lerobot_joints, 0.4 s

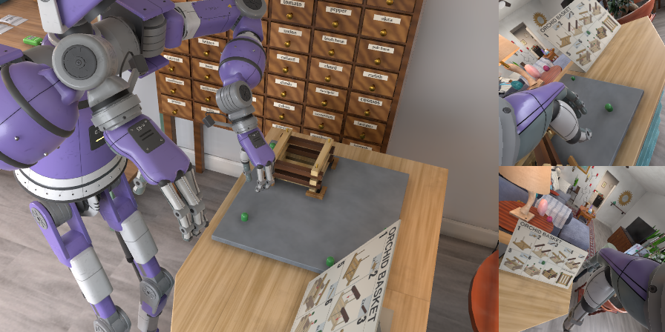R joints 111 51 -60 103 -106 100 -134, 491 -219 434, 0 0 -100, 100 0 0, 96, tips 15 -12 123, 21 106 124, 4 106 125, -13 107 122. L joints 91 81 -112 140 25 -51 68, 333 229 89, 0 1 -100, -97 25 0, 29, tips 15 -24 125, 24 -68 125, 6 -69 125, -10 -41 66. Torso joints 515. Base. Camera 882 -581 927, -45 64 -63, 81 59 3
{"right_j1.pos": 110.8, "right_j2.pos": 50.8, "right_j3.pos": -59.6, "right_j4.pos": 102.9, "right_j5.pos": -106.3, "right_j6.pos": 100.2, "right_j7.pos": -134.3, "right_grip.pos": 100, "right_thumb_x.pos": 14.9, "right_thumb_y.pos": -12.0, "right_thumb_z.pos": 123.1, "right_index_x.pos": 21.1, "right_index_y.pos": 105.6, "right_index_z.pos": 124.2, "right_middle_x.pos": 3.9, "right_middle_y.pos": 106.3, "right_middle_z.pos": 125.3, "right_ring_x.pos": -12.6, "right_ring_y.pos": 106.7, "right_ring_z.pos": 121.6, "left_j1.pos": 90.9, "left_j2.pos": 81.4, "left_j3.pos": -111.8, "left_j4.pos": 140.1, "left_j5.pos": 25.0, "left_j6.pos": -51.0, "left_j7.pos": 68.1, "left_grip.pos": 30, "left_thumb_x.pos": 14.9, "left_thumb_y.pos": -24.4, "left_thumb_z.pos": 124.7, "left_index_x.pos": 23.6, "left_index_y.pos": -68.5, "left_index_z.pos": 125.2, "left_middle_x.pos": 6.4, "left_middle_y.pos": -68.8, "left_middle_z.pos": 125.4, "left_ring_x.pos": -9.7, "left_ring_y.pos": -40.5, "left_ring_z.pos": 65.8, "t1.pos": 515.2, "forward.pos": 0.0, "left.pos": 0.0, "turn_left.pos": 0.0}

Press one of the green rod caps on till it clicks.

{"right_j1.pos": 110.8, "right_j2.pos": 50.9, "right_j3.pos": -59.6, "right_j4.pos": 103.0, "right_j5.pos": -106.3, "right_j6.pos": 100.2, "right_j7.pos": -134.2, "right_grip.pos": 100, "right_thumb_x.pos": 14.9, "right_thumb_y.pos": -12.0, "right_thumb_z.pos": 123.1, "right_index_x.pos": 21.1, "right_index_y.pos": 105.6, "right_index_z.pos": 124.2, "right_middle_x.pos": 3.9, "right_middle_y.pos": 106.3, "right_middle_z.pos": 125.3, "right_ring_x.pos": -12.6, "right_ring_y.pos": 106.7, "right_ring_z.pos": 121.6, "left_j1.pos": 92.6, "left_j2.pos": 68.7, "left_j3.pos": -115.4, "left_j4.pos": 136.2, "left_j5.pos": 23.7, "left_j6.pos": -49.7, "left_j7.pos": 68.4, "left_grip.pos": 31, "left_thumb_x.pos": 15.0, "left_thumb_y.pos": -24.5, "left_thumb_z.pos": 124.7, "left_index_x.pos": 23.7, "left_index_y.pos": -68.2, "left_index_z.pos": 125.2, "left_middle_x.pos": 6.4, "left_middle_y.pos": -68.9, "left_middle_z.pos": 125.4, "left_ring_x.pos": -9.7, "left_ring_y.pos": -40.5, "left_ring_z.pos": 65.7, "t1.pos": 515.3, "forward.pos": 0.0, "left.pos": 0.1, "turn_left.pos": 0.0}
